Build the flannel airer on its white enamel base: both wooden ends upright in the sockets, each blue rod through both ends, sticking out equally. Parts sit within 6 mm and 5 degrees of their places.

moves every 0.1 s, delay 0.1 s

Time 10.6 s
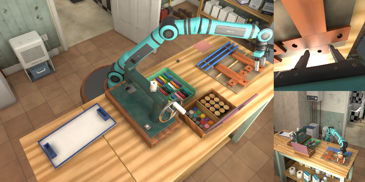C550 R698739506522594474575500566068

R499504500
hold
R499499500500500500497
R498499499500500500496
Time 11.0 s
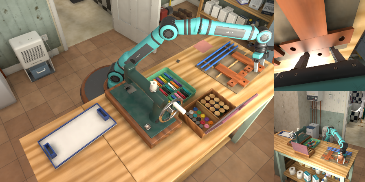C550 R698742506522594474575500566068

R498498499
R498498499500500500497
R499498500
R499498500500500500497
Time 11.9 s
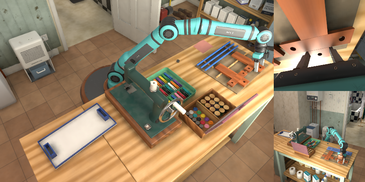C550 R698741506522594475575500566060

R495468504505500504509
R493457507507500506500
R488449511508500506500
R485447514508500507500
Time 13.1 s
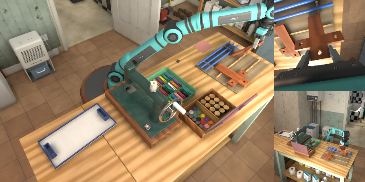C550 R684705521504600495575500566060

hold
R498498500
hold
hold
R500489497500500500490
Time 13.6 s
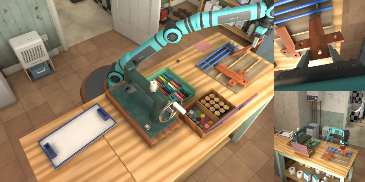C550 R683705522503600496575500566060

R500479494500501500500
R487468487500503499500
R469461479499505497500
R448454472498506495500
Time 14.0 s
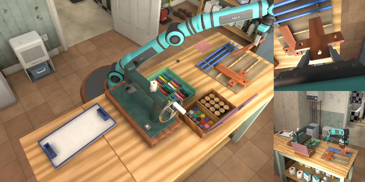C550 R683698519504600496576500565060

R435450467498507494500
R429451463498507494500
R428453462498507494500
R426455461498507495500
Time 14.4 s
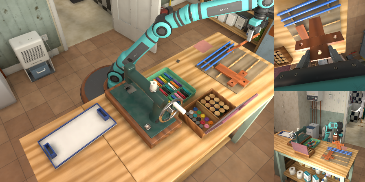C550 R661682508510599493581496559060

R425456461498507495500
R424457460498507496500
R423459460498507496500
R422460460498506497500
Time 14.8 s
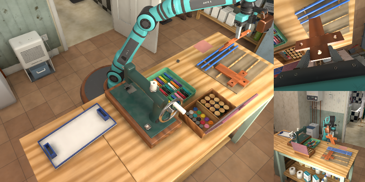C550 R637668495515598490585492552060

R421462459497506497500
R421463459497506498500
R421465458498507498500
R421466458498507498500
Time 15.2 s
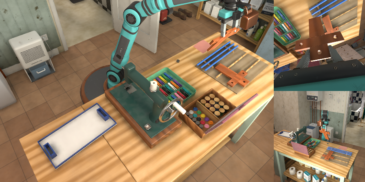C550 R610656481518597486588490546060

R420468457498507499500
R420470457498507500500
R419472457498507500500
R419474456498507501500
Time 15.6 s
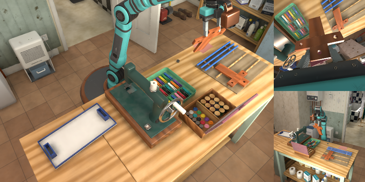C550 R584646466518597483592490539060

R418476456497508501500
R418478455497509502500
R417479456497509502500
R417482455498509502500
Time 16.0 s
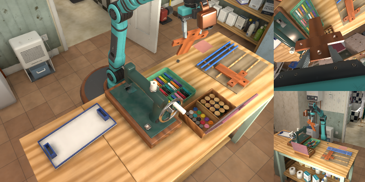C550 R556638451516597479595491530060

R417484454498510503500
R416486454498511503500
R416488454497511504500
R416491454497512504500
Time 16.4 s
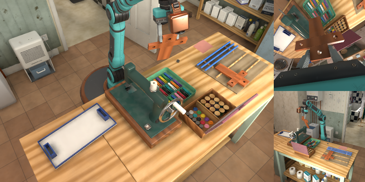C550 R528633435511596476598494519060

R416494453497512505500
R416496453497513505500
R415498453497514505500
R415501453496515505500
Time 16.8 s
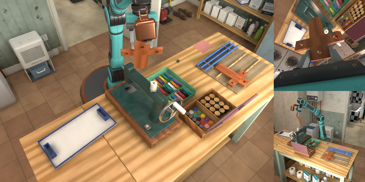C550 R500631419503596472600499505060

R415504453496516505500
R415507453495517505500
R416510453495517505500
R416514453494518505500
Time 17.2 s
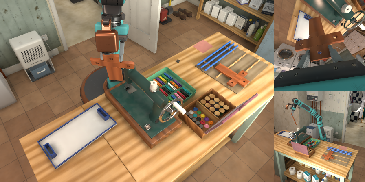C550 R471633403492594468599503487060

R416517453494519505500
R417521454493519505500
R418524455492520505500
R420530456492520505500
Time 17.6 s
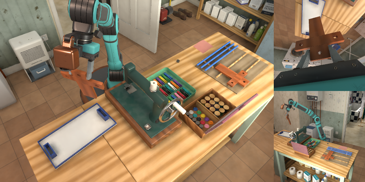C550 R443639387480591464594507465060

R422534457491521505500
R425542457490520504500
R428548460490520504500
R435556464490519504500
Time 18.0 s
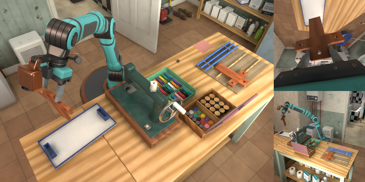C550 R417651372467586461582506443060

R443563469490517503500
R458565476492513502500
R471559484494509501500
R485541492497505501500
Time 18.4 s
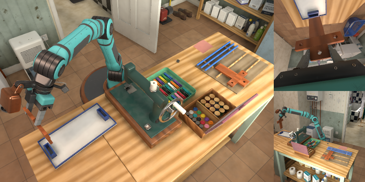C550 R399672362457581460570501429060

R493521497
hold
hold
hold
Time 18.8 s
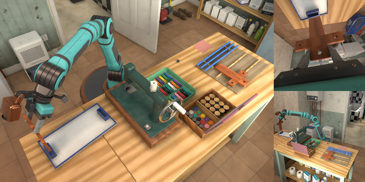C550 R396680361455580460568501427060

hold
hold
R501498502
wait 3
R500499502
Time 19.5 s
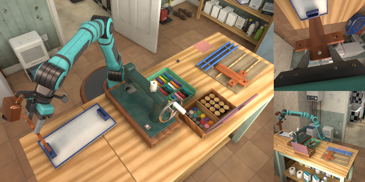C550 R396680361455580460568501427060

hold
hold
R499506502499500500500
R499513501
R499513502
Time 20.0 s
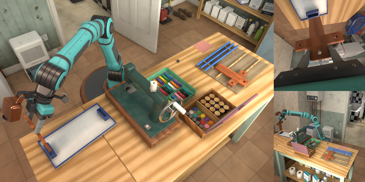C550 R396681361455580459568501427060

hold
hold
hold
hold
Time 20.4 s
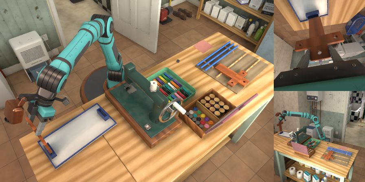C550 R396685361455580459568500427060

R498503503
R496508505500501500500
R496512506
R497514505
R499517503
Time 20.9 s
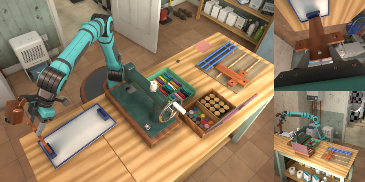C550 R395687362455580459567500426060

R499519502
R500519502
R500516502
R500510502
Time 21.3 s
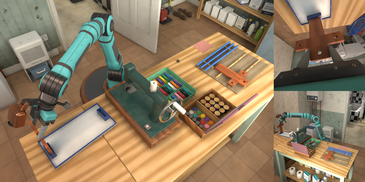C550 R395694362455580459567500426060

hold
hold
hold
hold
R500499502500500500517
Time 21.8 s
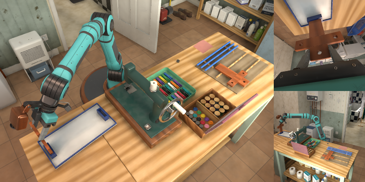C550 R395697362455580459567500426060

hold
hold
R500498501
R501493502
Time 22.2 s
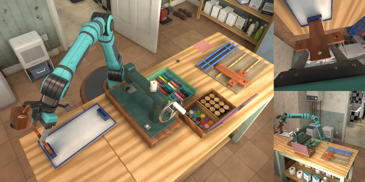C550 R395697362455580460567500426077

R503485504
R509474509500499500500
R517464516501498499500
R530460526503494499491
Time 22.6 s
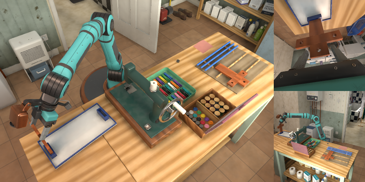C550 R396693363455580460567500426077

R546463537505490499500
R559469544507486499500
R567473549508483498500
R570477550509482497500
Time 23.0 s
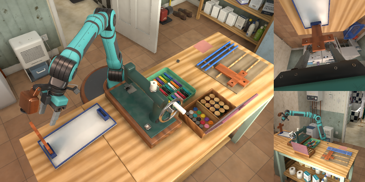C550 R410681373460582459574503433068

R571480550509482497500
R572482550509481497500
R573484550508481497500
R574485550507480496500
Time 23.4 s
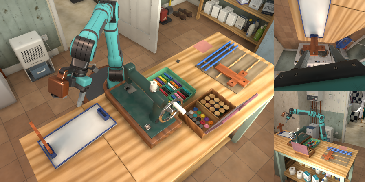C550 R434674389470587461587507451068

R575487549507480496500
R576489547506480495500
R577492546506480495500
R578495546505480495500
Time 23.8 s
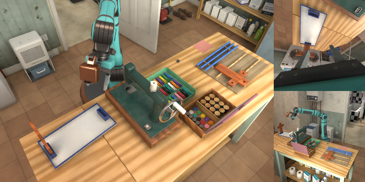C550 R459670406482591462596507473068

R579497545505480495500
R579500543504481496500
R580503541503481495500
R581505540503482495500
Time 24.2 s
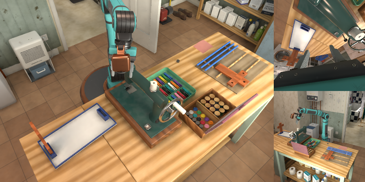C550 R485669420495593465600504496068

R581508539503482495500
R582511536502483496500
R582514535501484496500
R582517533501485496500
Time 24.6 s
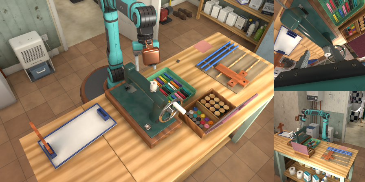C550 R513671433506594467599499516068

R582520531501486496500
R582522529501487496500
R582525527501487497500
R581526526500488497500
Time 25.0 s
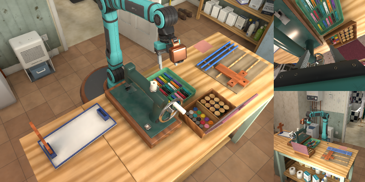C550 R540678443514594470594496532068

R581528525500489498500
R581529524500490498500
R580531523500491499500
R580532521500491499500
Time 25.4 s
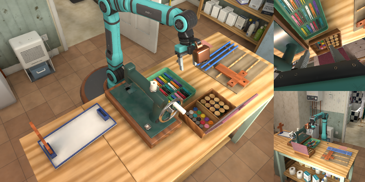C550 R567687452520594472589495545068

R580533521500492499500
R580533520500493499500
R579534519500493500500
R579534518500494501500
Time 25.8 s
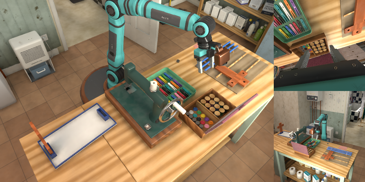C550 R594698459522594474585495553068

R579535518500494501500
R579535518500494501500
R577535518500494501500
R577535518500495501500
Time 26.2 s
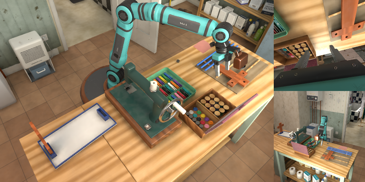C550 R621710465522594475581496559068

R576535518500496502500
R571533517500496502500
R562529515500496502500
R549524512500497501500
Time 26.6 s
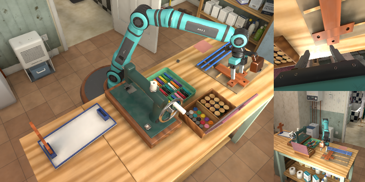C550 R647722471521595476577499563068

R534518509
R521511506500499500500
hold
R503500501
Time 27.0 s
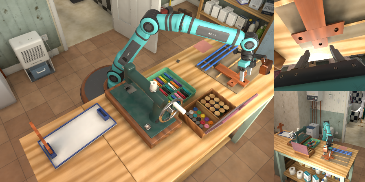C550 R661729474520595477576500565068

hold
hold
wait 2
R498499498
hold
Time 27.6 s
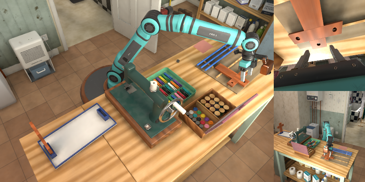C550 R662730474520595477575500566068

hold
hold
hold
R498505501
R498513501
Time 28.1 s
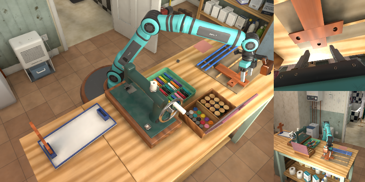C550 R662730474521595477575500566068

R498522502
R498526501
R498525501
R498519501
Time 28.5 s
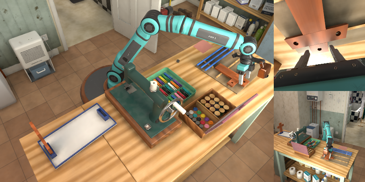C550 R662737474520595477575500566068

R499511500
R499504500
hold
R498499500500500500497
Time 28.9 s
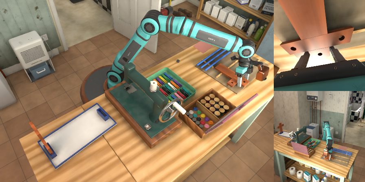C550 R662742474520595477575500566068

hold
R499499500500500500497
hold
R499499500500500500497
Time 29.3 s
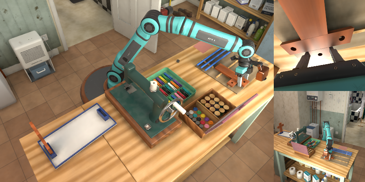C550 R662742474520595477575500566062

hold
R499497500
R498492500502500502500
R498484501504500504500
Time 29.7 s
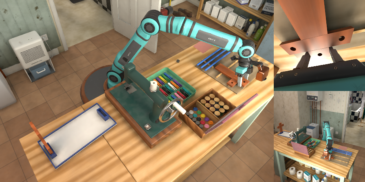C550 R662742474520595477575500566060

R496471503508500507500
R493459506510500509500
R489450511512500510500
R485446515512500511500
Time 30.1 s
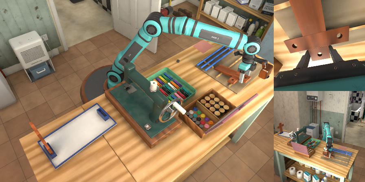C550 R660732476512598485575500566060

R481446520513499511500
R478448524513500511500
R474452527513500511500
R473459528512500511500
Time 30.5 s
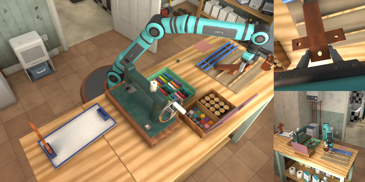C550 R655715483500600500575500566060

R477469524510500509500
R482478518508500507500
R489488510
R494494505
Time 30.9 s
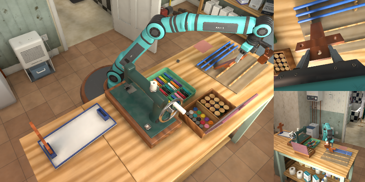C550 R648705490490599511575500566060

hold
hold
hold
hold
R500491498500500500490
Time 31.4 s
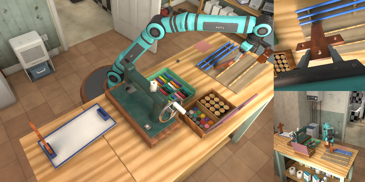C550 R647705491489599512575500566060

R500483495500500500490
R492475489499502498490
R480470484497504496500
R464466479494507493500
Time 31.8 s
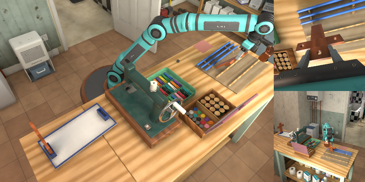C550 R647700489490599511576500565060

R452463476493508491500
R446464475492509491500
R444464474492510492500
R444464475493511493500
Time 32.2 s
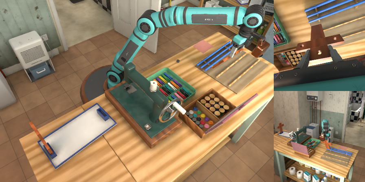C550 R631688481501600504582497558060

R443464475493511493500
R443463476494511493500
R442462477494510494500
R442463477494511494500
